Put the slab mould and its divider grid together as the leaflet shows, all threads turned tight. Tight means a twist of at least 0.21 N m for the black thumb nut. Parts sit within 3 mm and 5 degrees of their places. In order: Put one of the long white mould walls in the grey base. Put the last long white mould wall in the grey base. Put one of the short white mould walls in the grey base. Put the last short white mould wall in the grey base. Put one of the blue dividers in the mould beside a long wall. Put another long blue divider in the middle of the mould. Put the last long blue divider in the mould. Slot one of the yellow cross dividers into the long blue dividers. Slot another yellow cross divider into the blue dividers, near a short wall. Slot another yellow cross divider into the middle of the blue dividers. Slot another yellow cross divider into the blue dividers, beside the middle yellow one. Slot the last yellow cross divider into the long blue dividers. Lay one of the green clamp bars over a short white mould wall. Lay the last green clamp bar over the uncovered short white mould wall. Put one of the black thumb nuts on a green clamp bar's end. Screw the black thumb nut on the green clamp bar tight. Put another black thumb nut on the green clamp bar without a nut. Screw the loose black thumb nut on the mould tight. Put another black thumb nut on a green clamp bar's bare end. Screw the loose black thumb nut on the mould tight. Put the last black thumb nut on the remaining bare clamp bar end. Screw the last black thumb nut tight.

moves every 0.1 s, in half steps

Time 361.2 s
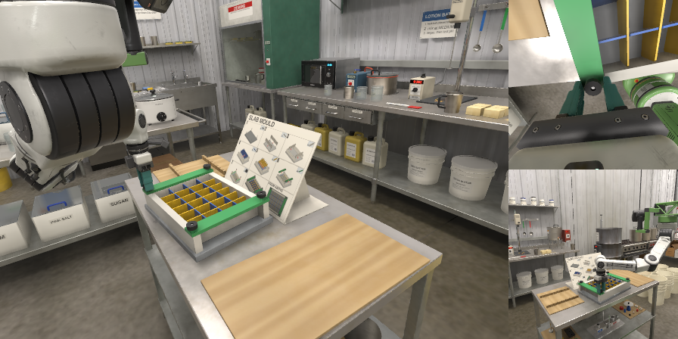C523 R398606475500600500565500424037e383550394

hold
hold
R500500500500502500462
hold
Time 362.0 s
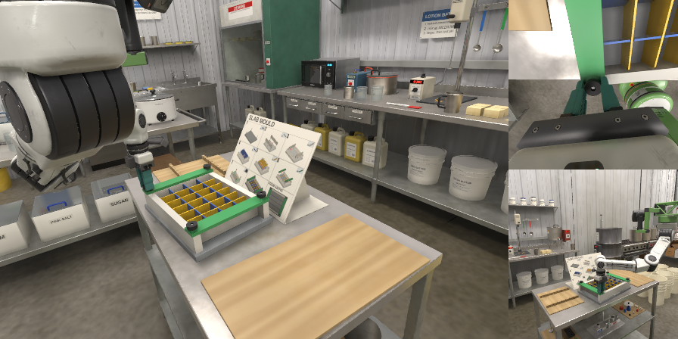C523 R398606475500600500569500427029e383550394

R500500500500524500500
R500500500500566500500
R500500500500598500500e490484499
R500500500500608500500
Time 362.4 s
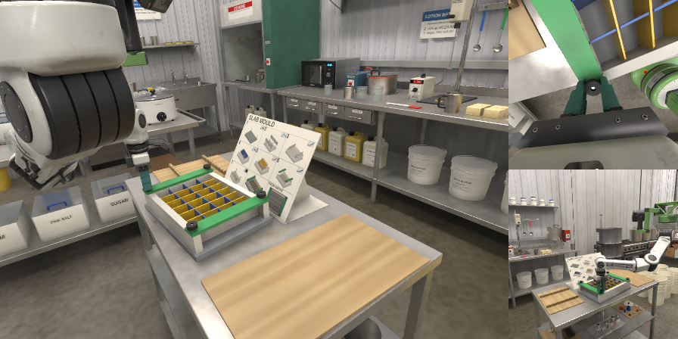C523 R398606475500600500543500410029e383548394

R500500500500610500500
R500500500500610500500e492482501
R500500500500610500500
R500500500500610500500
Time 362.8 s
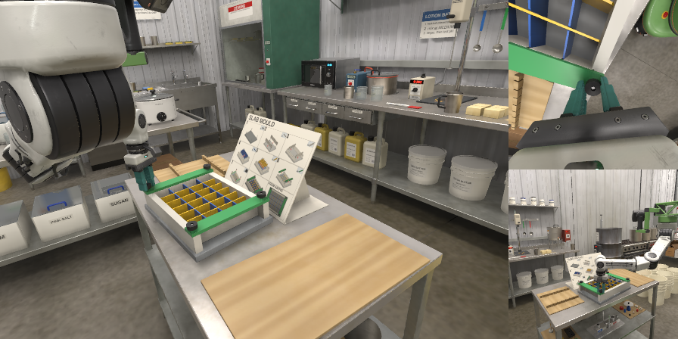C523 R398606475500600500465500406029e381545394

R500500500500610500500e494486500
R500500500500610498500
R500500500500610500500
R500500500500610500500e494486502
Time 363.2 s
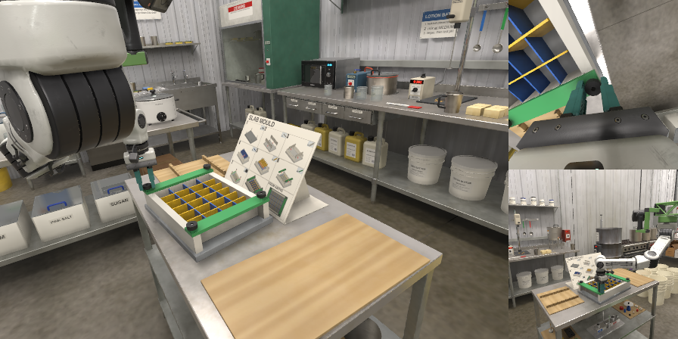C523 R398606475500600500408500460029e380542394

R500500500500610500500
R500500500500610500500
R500500500500610500500e498488502
R502500500500610500500
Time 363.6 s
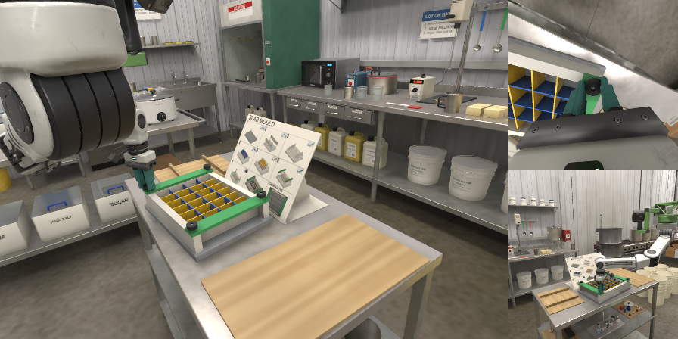C523 R398606475500600500412500548029e379540395

R502500500500610500500
R500500500500610500500e496486504
R500500500500610500500
R500500500500610500500
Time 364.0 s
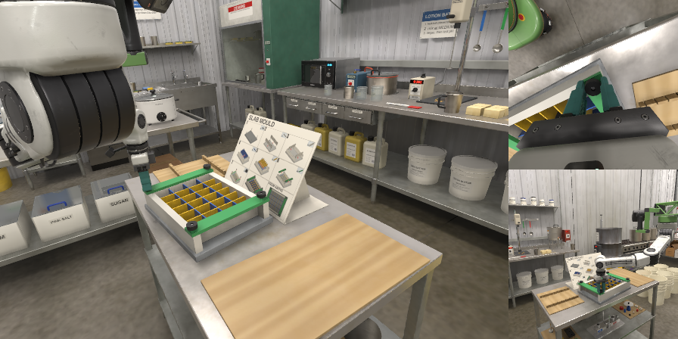C523 R398606475500600500473500596029e378537395

R500500500500610500500
R502500500500610500500e498488504
R502500500500610500500
R500500500500610500500
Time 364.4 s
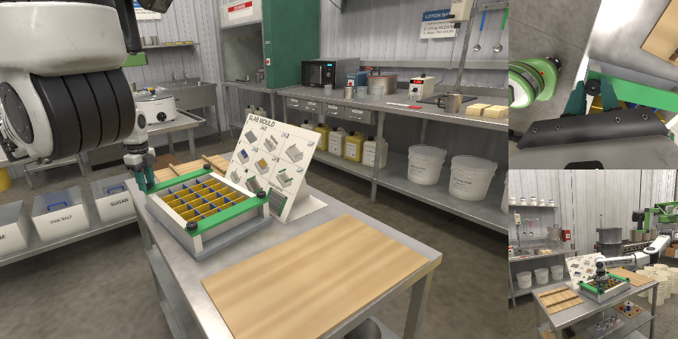C523 R398607475500600500551500586029e378535396

R500500500500610500500
R500500500500610500500e500490506
R500500500500586500500
R500500500500544500500
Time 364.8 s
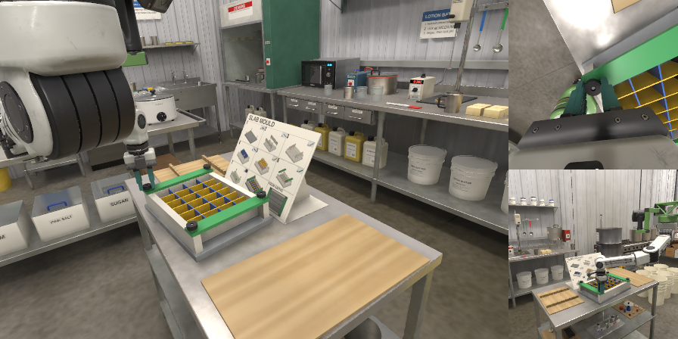C523 R398607475500600500596500529029e378534396

hold
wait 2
R500498498500500500510
R500498498500500500509
hold
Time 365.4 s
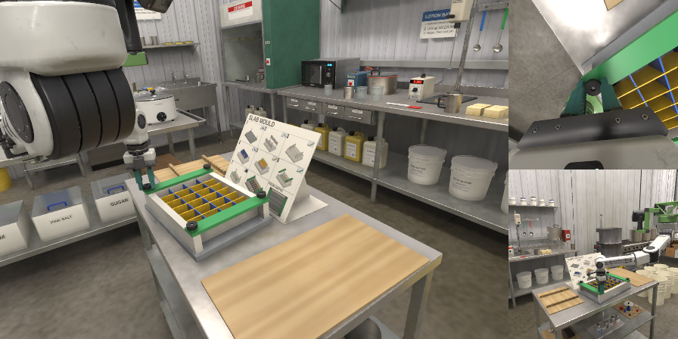C523 R398607475500600500597500523029e378534396

hold
hold
R500500500
R500500500500476500500
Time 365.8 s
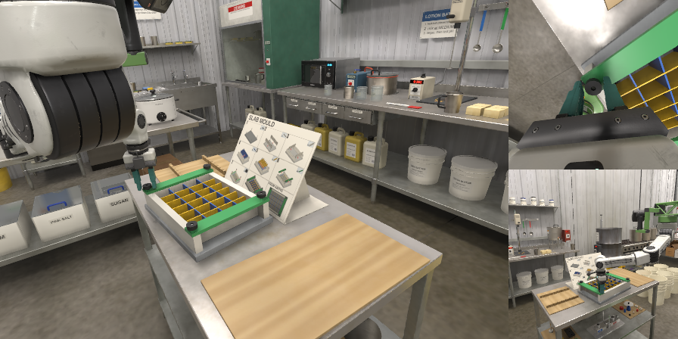C523 R398606475500600500597500525038e378534396

R500500500500434500500
R500500500500404500500e502504502
R500500500500394500500
R500498500500394500500
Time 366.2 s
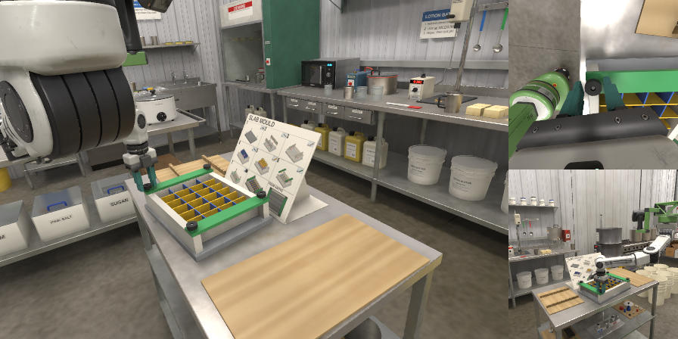C523 R398607475500600500559500581038e378535396

R500500500500394500500
R500500500500392500500e502504504
R502500498498392500500
R500498500500394500500
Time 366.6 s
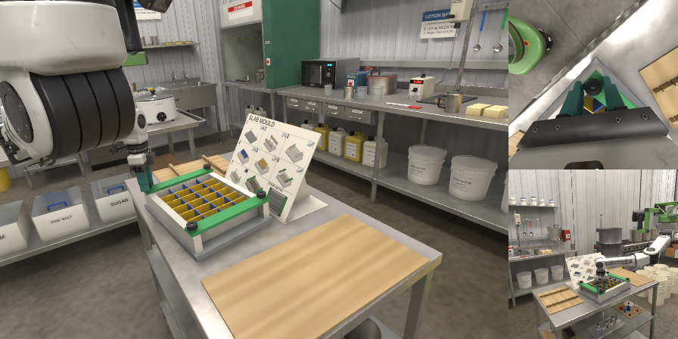C523 R398607475500600500485500599038e378537396

R500500500500394500500
R500498500500392500500e502506500
R502498500500392500500
R500500500500394500500
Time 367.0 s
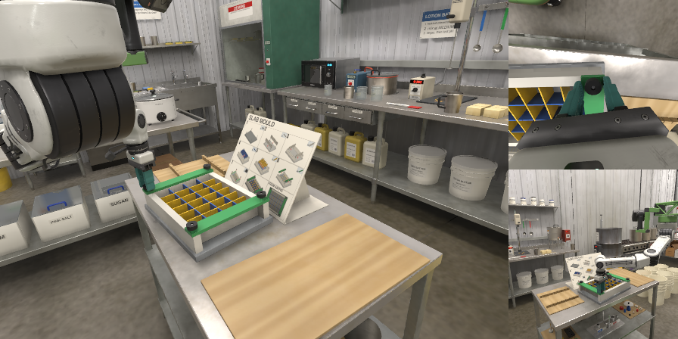C523 R398606475500600500420500559038e379539395

R500502498500394500500e502510498
R500498500500392500500
R500498500500392500500
R502500500500394500500e504512500
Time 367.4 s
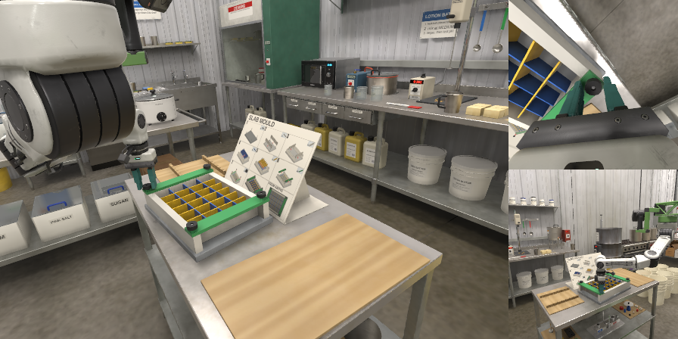C523 R398607475500600500401500485038e380542394

R500500500500394500500
R500498500500392500500
R500500500500392500500e504510500
R500500500500394500500
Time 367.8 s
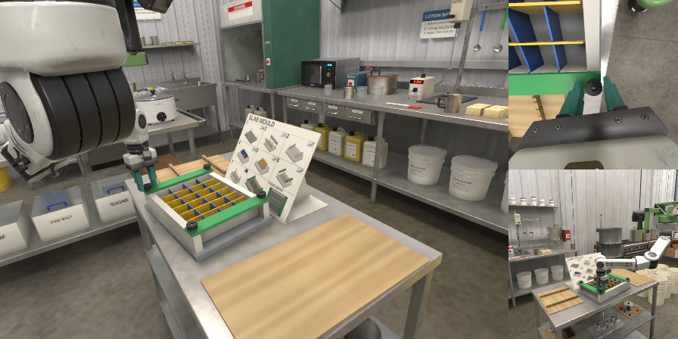C523 R398607475500600500441500420038e380544394

R498500500500394500500
R500500498500392500500e506512498
R500500498500392500500
R500498500500416500500
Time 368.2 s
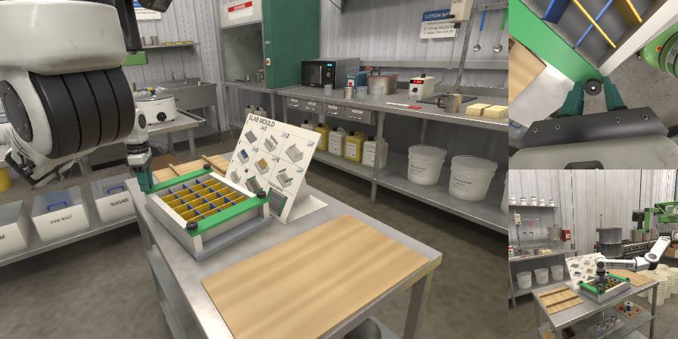C523 R398606475500600500513500401038e382547394

R500500500500458500500
hold
hold
R500500500500500500462
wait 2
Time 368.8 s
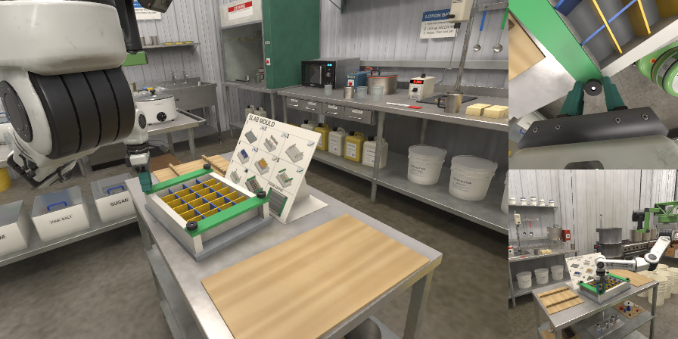C523 R398607475500600500524500403038e382548394

hold
hold
hold
R500498500500524500500
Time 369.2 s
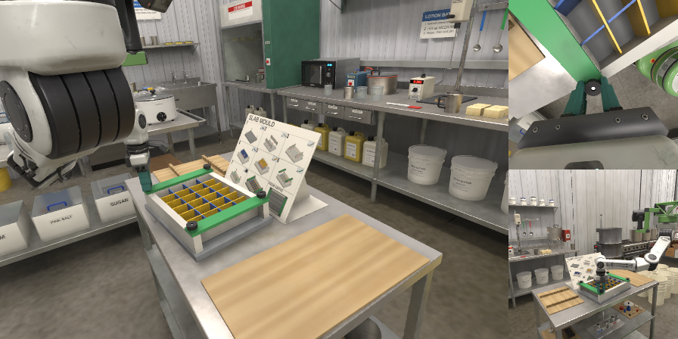C523 R398607475500600500522500402029e382548394

R500498500500566500500e492486501
R500498500500594500500
R500498500500604500500
R500498500500606500500
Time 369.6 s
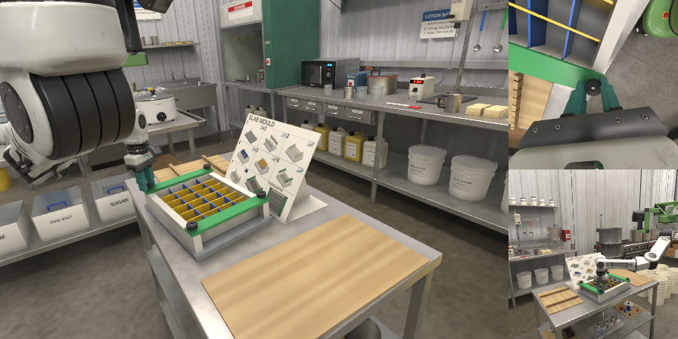C523 R398607475500600500456500410029e381546394

R500498500500606500500e494484502
R500498500500606500500
R500498500500606500500
R500498500500604500500e494484502
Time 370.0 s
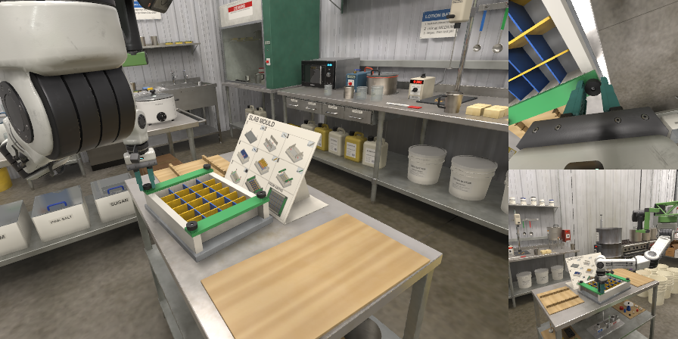C523 R398607475500600500406500466029e380543394

R500498500500604500500
R500498500500606500500
R500498500500606500500
R500498500500606500500e496484504
